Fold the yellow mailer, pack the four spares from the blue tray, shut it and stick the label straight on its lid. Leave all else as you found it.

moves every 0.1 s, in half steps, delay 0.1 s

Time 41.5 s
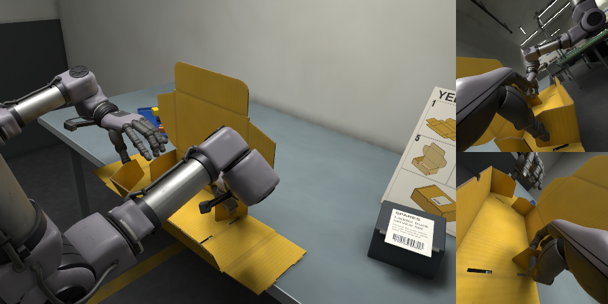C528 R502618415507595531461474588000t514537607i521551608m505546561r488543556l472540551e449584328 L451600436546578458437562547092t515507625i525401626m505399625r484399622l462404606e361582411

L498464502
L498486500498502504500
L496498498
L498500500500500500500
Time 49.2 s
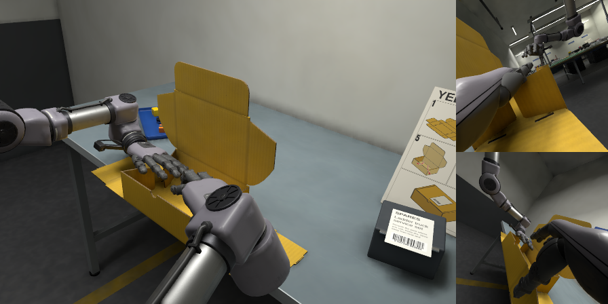C528 R486601381473576558467436569096t515488623i526602625m505606625r484606622l461599605e464576270 L458625434527577442439560552028t555396574i530359600m505347602r480356598l456379587e386577417

Ll500500497
Lt500500501l500500497
hold
Lt500501500l500500501
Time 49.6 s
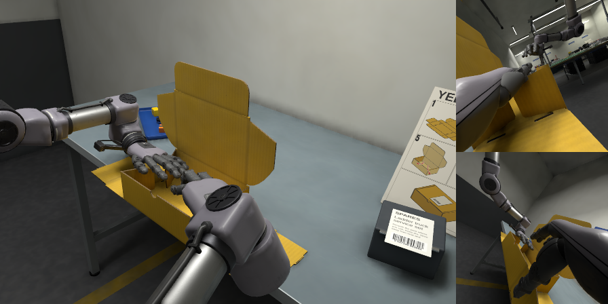C528 R486601381473576558467436569096t515488623i526602625m505606625r484606622l461599605e464576270 L458625434526577442439560552028t555396574i530359600m505347602r480356598l455377582e386577417

hold
Ll501502503
Lt503501500l501502504
Lt505501500
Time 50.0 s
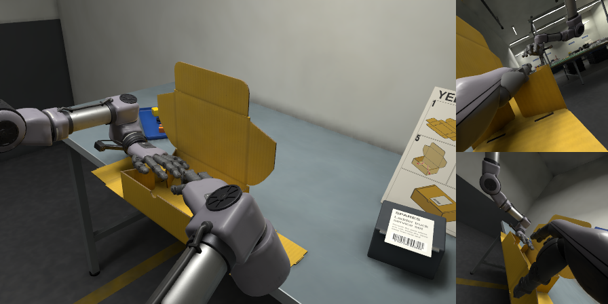C528 R486601381473576558467436569096t515488623i526602625m505606625r484606622l461599605e464576270 L459625433526577442439560552028t553396574i530359600m505347602r480356598l455377582e386577417

Lt506502500l501502504
R498512500t500504501i500498500m500496500r500497500l500500501 Lt502501500
R502532506t500507502i500501500m500499500r500495500 Lt498500500
R502546512t500514503i500497501m500497501 L488524486t499500500
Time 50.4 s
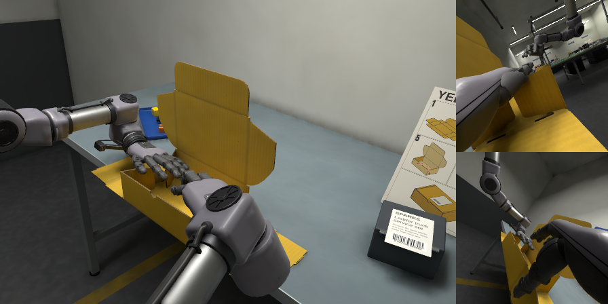C528 R486603382473576558467436569096t515490624i525600626m505605625r484605622l461599605e463577273 L459625433526577442439560552029t557397574i530359600m505347602r480356598l456377584e386577417

R502550514t500501500i500502499m500498500r500499500 Ll501502503
R514538516500496500500t500503501m500498500r500499500 Lt500499500
R538516524500494500500t500508501i500498500m500497500
R548502538498490500500t500497500i500503499m500499500 Lt498499500l501502503
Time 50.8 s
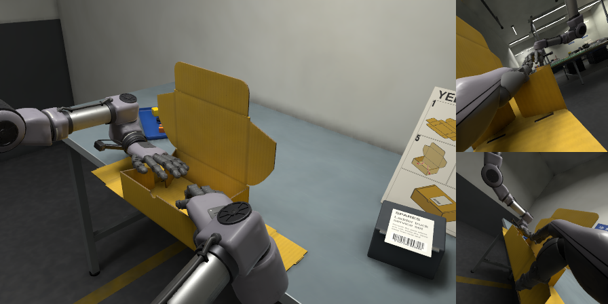C528 R489611386471576558466435568088t515496625i525597627m505602625r484602622l461598605e464581282 L458625434526577442439560552028t556396574i530359600m505347602r480356598l456378585e386577417

R540500552498488500500t500501500 Lt496499500
R518498564500486500500t499491498i501508498
R496498568500484500500t499494498 L488524486t498500500l500502502
R476500564500482498500t499494499i500504499 Lt497499500l501502502
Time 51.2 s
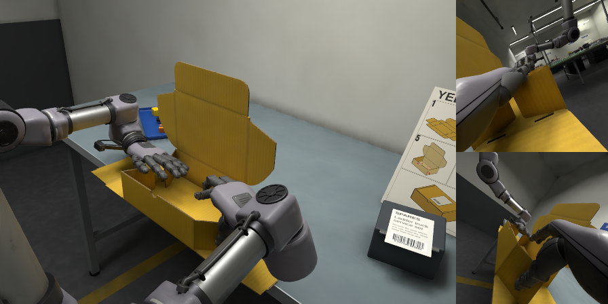C528 R495611398466576555460435565091t516494625i525599626m505601625r484601622l461598605e469583302 L458625433527577442439560552027t552395574i530359600m505347602r480356598l456378585e386577417

R458502556500478498500t499497499 Ll500501501
R446502538498476500500t499500500i500499500 Ll500501501
R440502522498478500500t499502501 Lt499500501
R442502508500480500500t499504501
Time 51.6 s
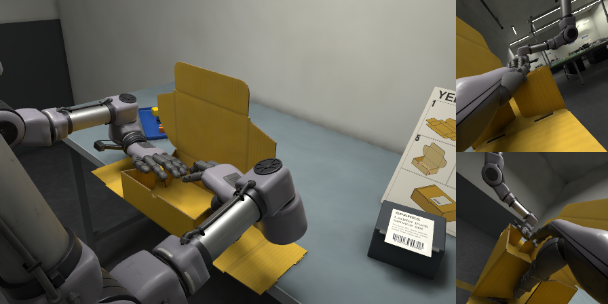C528 R486611410458577548450436558096t515488623i525601626m505601625r484601622l461598605e464584318 L458625433527577442439560552026t550394574i530359600m505347602r480356598l456378585e386577417

R448500496500482500500t500504501
R462500490500488500500t500505501 Lt501500500
R476502492t501505501 Lt501501500
R498502496500502502500 Lt502501500i500497496
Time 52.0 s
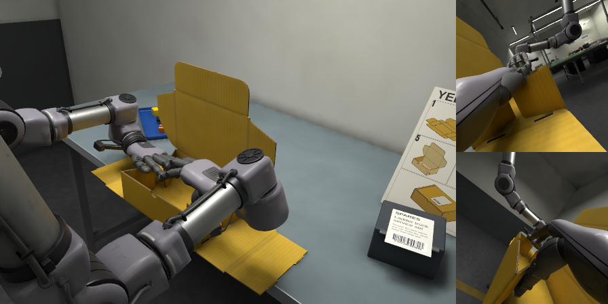C528 R477611410453577544443436552095t514491624i525601626m505601625r484601622l461598605e459585321 L458625433527577442439560552026t551395575i530359600m505347602r480356598l456378585e386577417

R524500502500506502500 Lt502501499
R550496492500514502500t501500499
R568492472502524504500
R570494444504530504500t501496498
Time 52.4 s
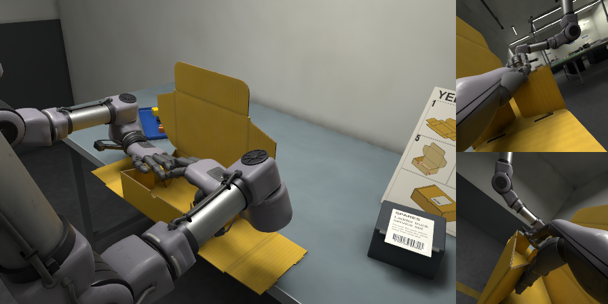C528 R484610410456576548448435555093t514493623i525601626m505601625r484601622l461598605e466584315 L458625434526577442439560552027t552395574i530359600m505347602r480356598l456378585e386577417

R560496422506532504500t501499501 Lt501500500
R532498410504532504500 Lt502501500
R494500402504532502500 Lt501500500
R468500414504526502500
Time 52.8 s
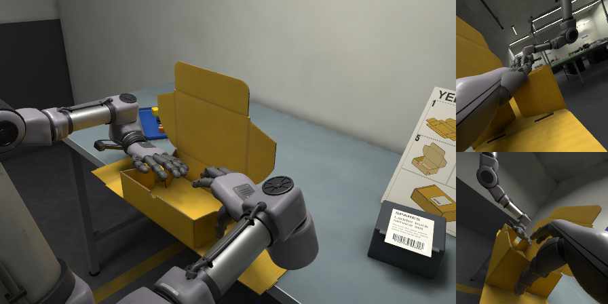C528 R495609394466573559464432564094t515492624i525601626m505601625r484601622l461598605e468581287 L459625433526577442439560552028t553396574i530359600m505347602r480356598l456378585e386577417

R460500436502516502500 Ll500501501
R472500462 Lt499500501
R486502482502502500500
Lt499500501
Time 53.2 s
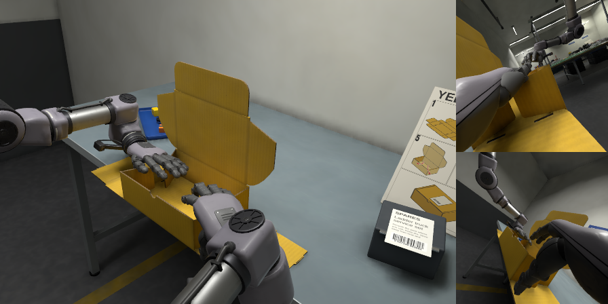C528 R489608383472572564471431566094t515492624i525601626m505601625r484601622l461598605e464577273 L458625433526577442439560551027t553395574i530359600m505347602r480356598l456378585e386577417

Lt498500500
Ll500501502
hold
Lt501500500
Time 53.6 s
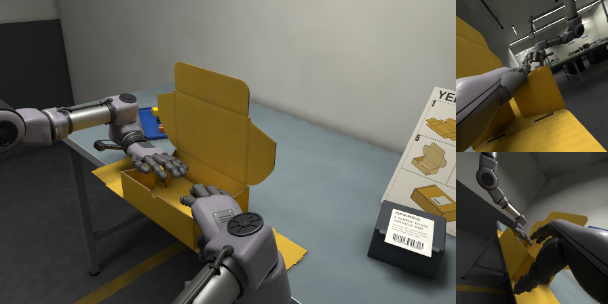C528 R489608383473572564471430566094t515492624i525601626m505601625r484601622l461598605e464577273 L458625434526577442439560552027t550395574i530359600m505347602r480356598l456377585e386577417

R496502492 Lt502500500
R496504490 Lt503500500l501502503
Lt500499500
Lt499500500l501503503
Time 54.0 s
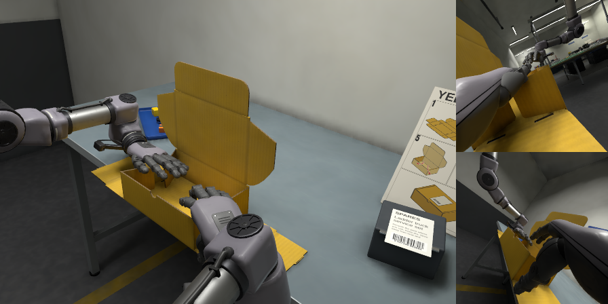C528 R489609382473572564471430566094t515492624i525601626m505601625r484601622l461598605e464577273 L458625433527577442439560552027t553395574i530359600m505347602r480356598l456378585e386577417

Ll501504504
Lt499500500l501503503
R512516464504512506500 Ll500500499
R530538422510528514500 Ll500499498
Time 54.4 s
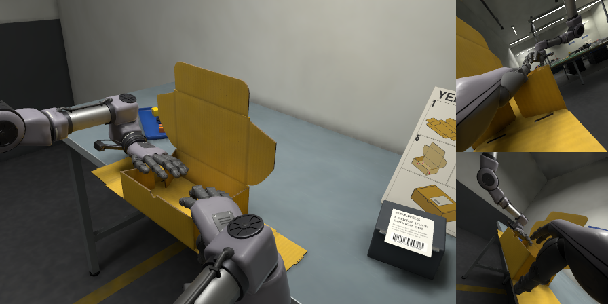C528 R490610381473570566475429565094t515492624i525601626m505601625r484601622l461598605e465575270 L458625434526577442439560552027t551395574i530359599m505347602r480356598l456380587e386577417

R538562396510534516500
R532580400508532512500 Ll500499499
R520590410508528508500 Ll500499499
R514598414506528508500 Ll500499499
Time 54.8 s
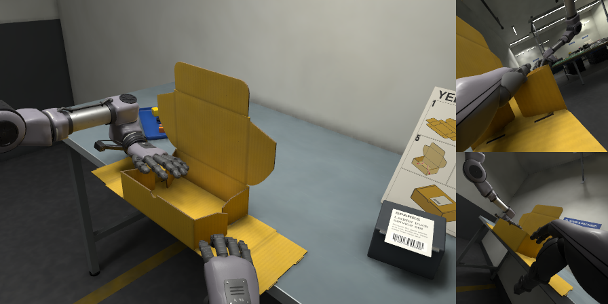C528 R497625360484563576497423564094t515492624i525601626m505601625r484601622l461598605e467567258 L458625433526577442439560551027t551395574i530358599m505347602r480356598l455377583e386577417

R520600430506532506500
R528604450506538506500 Ll500501502
R536584484504536506500
R542550518502524502500
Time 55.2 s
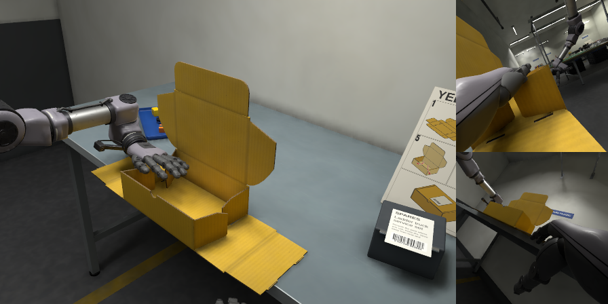C528 R504645351501559581516420558094t515492624i525601626m505601625r484601622l461598605e464574267 L458625433526577442439560551027t551395574i530358599m505347602r480356598l455376582e386577417

R548518538500512500500 Ll501502504
R548498542t500502500l500499501 Ll501503504
R530474530t500503501r500499500 Ll501504506
R512454512500500500500t500508502i500497501m500498500r500497500l500498501 Ll501503504
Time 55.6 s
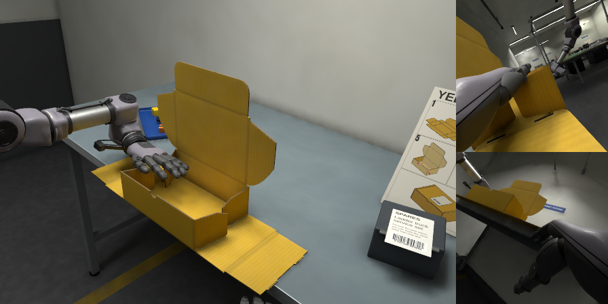C528 R514645360505558581519420557092t515494624i525601626m505601625r484601622l461598605e468576274 L458625434526577442439560552027t551395574i530358599m505347602r480356598l456377585e386577417

R500444498502500500500t500516502i499492501m500496500 Ll501503504
R496440498504500498500t500523502i499488502m500494500r500496500l501498501 Ll501504504
R494440506504498496500t500520500i499490501m500495500 Ll501504505
R492444512504494496500t501518498i499491500m500494500r500496500l501497501
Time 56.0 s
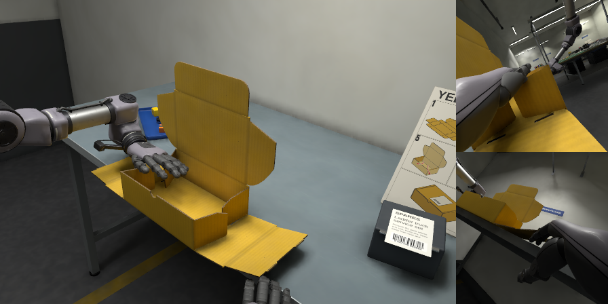C528 R514632361506557582518419555062t515515627i524590628m505595626r485597622l462596606e467572265 L458625433527577442439560552027t551395574i530358599m505347602r480356598l456380588e386577417

R492446516504490494500t500509498 Ll501502502
R492444520504488494500t500509497i500492498m500493499 Ll500501501
R492446524502486494500t500501499i500496499m500496500
R490448528502482494500t500494500i500498499m500495500r501493500l501496502 Ll500499498
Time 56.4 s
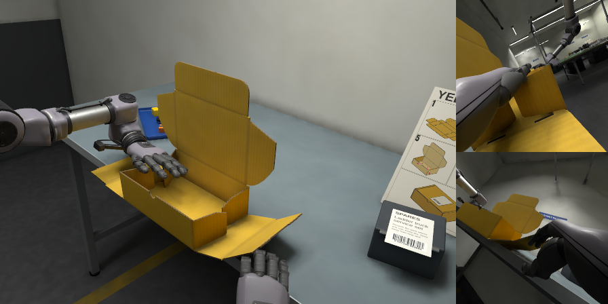C528 R512620366501555584510417554041t516527624i523579626m505587625r485594622l462593607e470569262 L458625433527577442439560552027t552395574i530358599m505347602r480356598l456381589e386577417

R488452532502478494500t499483500i501505499m500499500r501492500l501493502 Ll500499498
R486458536502478494500t499490500i500500499m500494500r501487500 Ll500499498
R482464540500476496500t499492500i500502500m500497500r501493500l502493501 Ll500499498
R480468542500474496500t500497500i500502500r500497500l501497500 Ll500499497
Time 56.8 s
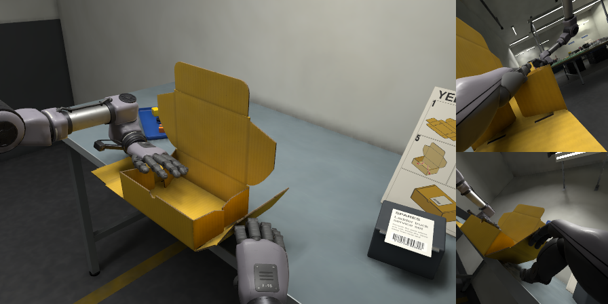C528 R509611374489554583497416554052t515514624i523580625m505582625r486582622l464585609e473570265 L458625433527577442439560552027t552395574i530358599m505347602r480356598l456380588e386577417

R478474546500474496500t500495500i501507500m500503500r500503500l500499500 Ll500498497
R476480548500472496500t500499500i500504500m500499500r500501500l500499500 Ll500498496
R476486550502470498500t500499500i500504500m500501500 Ll500498496
R476490552504470500500m500499500l500499500 Ll500498495
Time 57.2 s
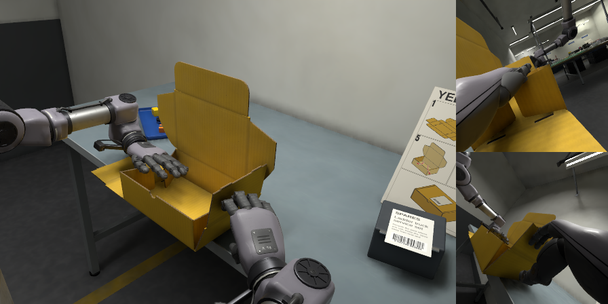C528 R504606385473554580484416551057t515511624i524583625m505583625r486583622l464583609e474575277 L458625433527577442439560552027t552395574i530358599m505347602r480356598l456379586e386577417

R482496536502480500500i500503500 Ll499497495
Ll499497494
Ll500498495
Ll500500499
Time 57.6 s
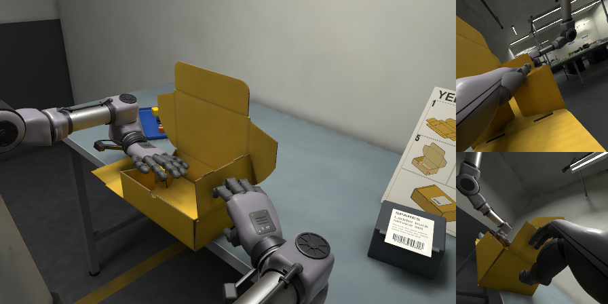C528 R502605390466553578479415549058t515511624i524584625m505583625r486583622l464583609e475578284 L458625433526577441439560551027t551395574i530358599m505347602r480356598l455374578e386577417

Ll501503502
R496500498t500501500i500501500m500499500l500499500 Ll501502504
R494502512500490500500t500504500i500496500m500496500r500496500l501497500 Ll501502504
R492504532500480500500t500506500i500497500m500498500 Ll501502504
R490510542500474500500t501517498i499491500m500496499r500497500 Ll501503505
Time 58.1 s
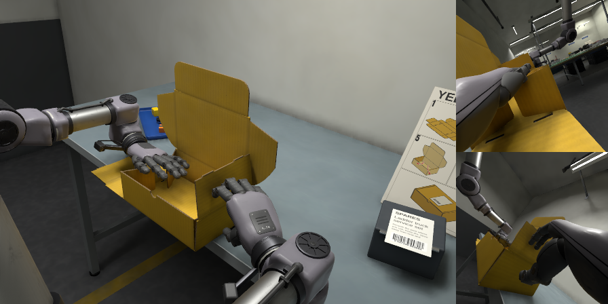C528 R501605392463553576477415547053t515513624i524582625m505581625r486581622l465581609e476579290 L458625433526577441439560551027t551395574i530358599m505347602r480356598l455375579e386577417

R486516540498474500500t500499500i500499500m500500499r500501500l500501500 Ll501503505
R482518534484476490500t500496500m500499500r500501500l500501500 Ll501503505
R480520534466480476500m500501501l500499500 Li500499498
R482522530456482466500i500501501l500499500 Ll501503504
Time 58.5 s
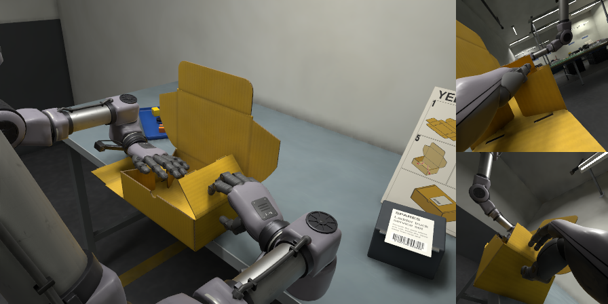C528 R499608399452560565464420548048t515516624i523579625m505579625r486580622l465581609e477581305 L459625433526577441439560551027t551395574i530358599m505347602r480356598l455376582e386577417

R484526522456486464500t500501500r500499500 Li500498497
R486530514458490460500t500503500i500499500r500496500l501497500 Ll501503504
R486532508462494458500t500508500i500496500m500497500r501494500l501495500 Li500497496l501503504
R486534502464496456500 Ll501503504
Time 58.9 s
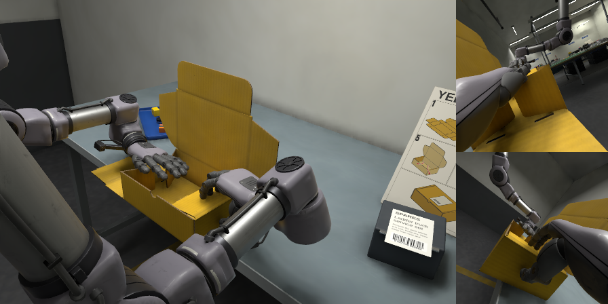C528 R497614404467586539441449563049t515516624i523580626m505581625r486578622l465578609e470583317 L458625433526577442439560552026t551395574i530359600m505347602r480356598l456378584e386577417

R488534498468500456500t500506499i500496499m500497499r500499500l501497500 Ll501503504
R488532494474502458500t501505499i500495499m500496499r500499500l501497500 Ll501503504
R490530490478502460500r500498500 Ll501503504
R494524486490502472500t501505500i500496500m500497500r500499500 Ll501502503
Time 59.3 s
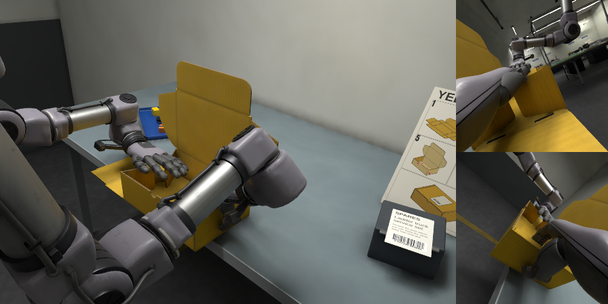C528 R496620404496598520431482570040t515522624i523576625m505577625r487576622l466573609e455584328 L458625434526577442439560552026t551395574i530359600m505347602r480356598l456380587e386577417

R496520484500500486500t500506499i500496500m500497500r500498500l500498500 Ll500501501
R500514486504500496500t500507499i500495500m500497500 Ll500499500
R502508490t500507499i500494500m500496500r500498500l501497500
Rt501507499i500494499m500496500r500498500
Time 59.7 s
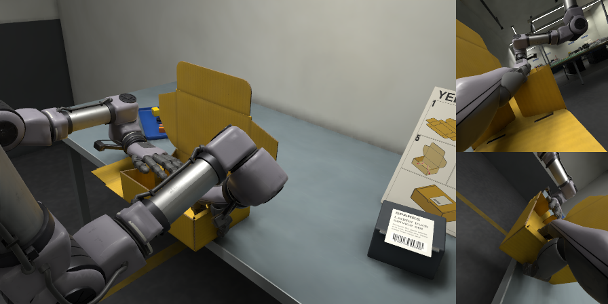C528 R497623402505598520430489571030t515528623i523573625m505574625r487574622l467571609e452584326 L458625433527577442439560552026t551395574i530359600m505347602r480356598l456378586e386577417

R500502492t501507499i499493499m500496500l501497500 Ll500500501
Rt501508498i499493499m500495499r500498499l501497500
R500502494t501509498i499493499m500495499r500498499 Ll501502502
R500502494t501510497i499493498m500495499l501497500
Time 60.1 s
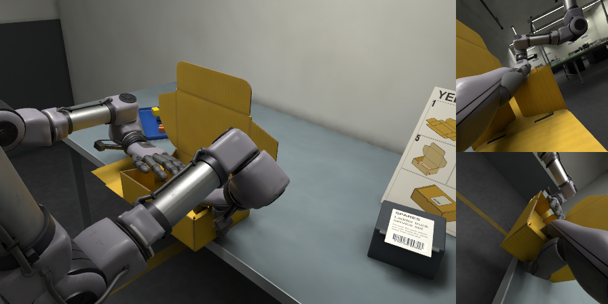C528 R497623401505598520430489571022t515532622i522568625m505569624r487572621l468568609e453585325 L458625433527577442439560552027t551395574i530359600m505347602r480356598l456377585e386577417

R500500494t501511497i500493499r500499500 Ll501502502
Rt501512497i500493499m500496500l501497500 Ll501500500
Rt501512497i500494499r500499500
Rt501514495i500493498m500496499r500499500l500497500
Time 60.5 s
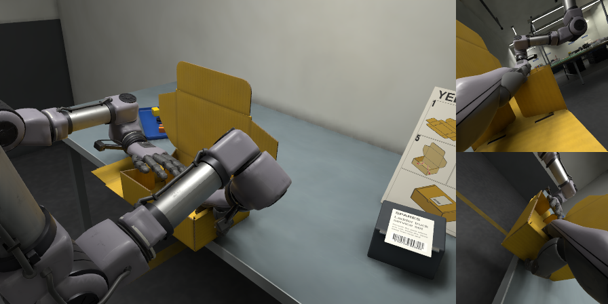C528 R498623401505598520430489571013t515536622i522563624m505565624r487570621l468565610e453585325 L459625433527577442439560552027t551395574i530359600m505347602r480356598l456379588e386577417

Rt502515495i500493498m500495499r500498500 Ll500499499
Rt502516494i500493498l500497499 Ll500499498
Rt502517494r500498500l500497499
Rt502518493i500495499m500497499r500498500l499498500 Ll500500499
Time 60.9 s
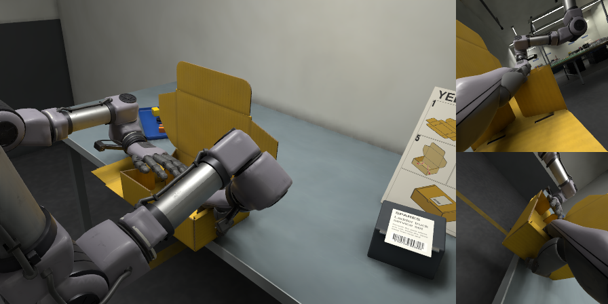C528 R498623400505598519430490571006t515538622i521558623m505560623r487568621l469563609e453585325 L459625433527577442439560552027t551395574i530359600m505347602r480356598l456378586e386577417

Rt502519492i500494499m500496499l499499500 Ll500500498
R494500498504500510500t503520491i500493498r500498500l499499500 L488524486l500500498
R494500496508498522500t503522491i500492498m500495499r500498500l499498500 L488522486l500499498
R496502496510498528500t504524489i499492497r500498500l498498500 L488518486l500499497
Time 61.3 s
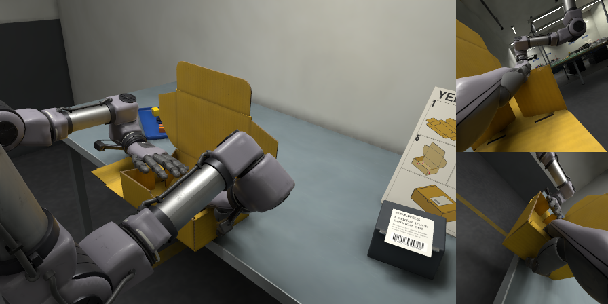C528 R498623400498598522431483570005t515539622i521558624m505559624r488566621l468564609e457585323 L459625433527577442439560552027t551395574i530359600m505347602r480356598l456378586e386577417

R496504496508498528500t504525489i499491497m500494498r500498500l498497499 L488516488l500498496
R494508494506498522500t504526488i499490497r500497500l498496499 Ll500498495
R492516494502500516500t505528487l498497499 Ll500497494
R492522492500502514500t506530485i499491496r500497499l498498500 Ll500498495
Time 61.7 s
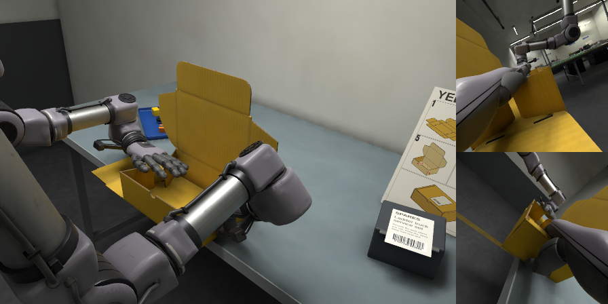C528 R498623400486596525431472567004t513538623i521556624m505558624r488563621l468566609e463584320 L458625433526576441438560551027t551395574i530359600m505347602r480356598l455376581e386577417

R490528492498502512500i499490496m500494498r500497499l497498500 Ll501501499
R488532490496502510500t506531484i499486493m500493497l500499501 Ll500501501
R486534490494504510500l500499500 Ll501501502
R486536490t507532484i499485493r500498500 Ll500501503
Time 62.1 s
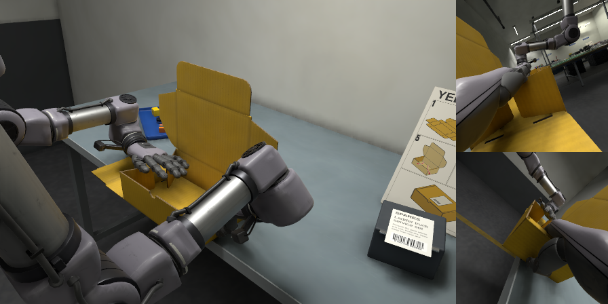C528 R498624400486596525431473567003t513539622i521557624m505558624r488561620l467570609e463584320 L458625433525576440438560550027t552395574i530359600m505347602r480356598l455375579e386577417

Rt507532483i499484493l500498500
Rt507533482m500492496 Ll501502504
Ll501502504
Rr500497499l500498500
R486536490494502510500 Ll501504505
R486540490494502508500 Ll501503504
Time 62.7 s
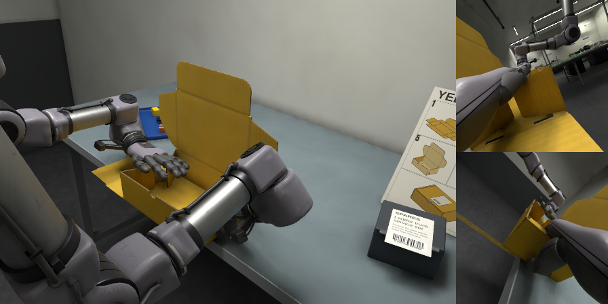C528 R498624400486596525431473567003t512540622i521557624m505559624r488561621l467572609e463584320 L458625433526576441438560551027t552395574i530359600m505347602r480356598l455376582e386577417

hold
R486540490
hold
Ll501502502
hold
R484542490 Ll501501502
R484546490492502508500 Ll500500501
hold
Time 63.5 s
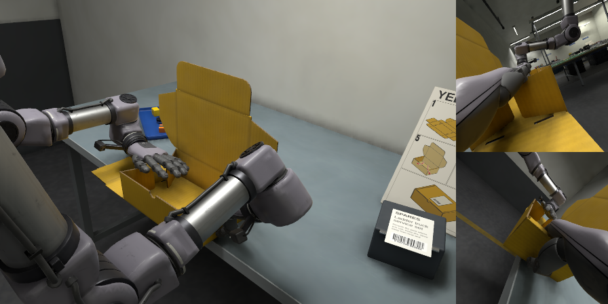C528 R498624400487596525431474567003t513540622i521557624m505559624r488561621l467572609e462584321 L459625433526576441438560551027t552395574i530359600m505347602r480356598l456378585e386577417

Ll501501502
hold
hold
R484546492 Ll500501501
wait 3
